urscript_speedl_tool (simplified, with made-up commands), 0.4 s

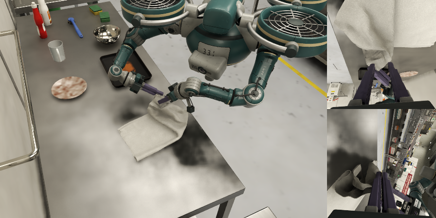R -5 889 1003, 90 41 -17, 43 -89 16, 2. L 12 864 941, -47 74 48, -72 0 -70, 32. Camera 977, 1 70 71, 100 -1 0

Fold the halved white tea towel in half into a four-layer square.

right: speedl(in_tool([0.015, 0.039, 0.001, -0.20, 0.02, 1.15]), a=5)
right: rq_move(255)
left: speedl(in_tool([0.001, -0.002, -0.005, -0.01, 0.00, -0.01]), a=5)
left: rq_move(128)
